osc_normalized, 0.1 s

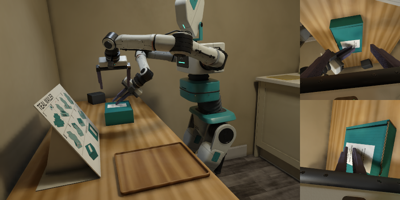R 568 -28 100, 73 -30 -61, -64 0 -77, 14. L 566 130 225, 0 -56 -83, 100 -1 0, 128. Base. Camera 591 1208 393, -18 -95 -24, -98 20 -6

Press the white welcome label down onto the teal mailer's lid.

[-0.004, 0.002, 0.000, 0.000, 0.000, 0.000, 0.78, 0.000, 0.000, 0.000, 0.000, 0.000, 0.000, -1.00, 0.000, 0.000, 0.000]
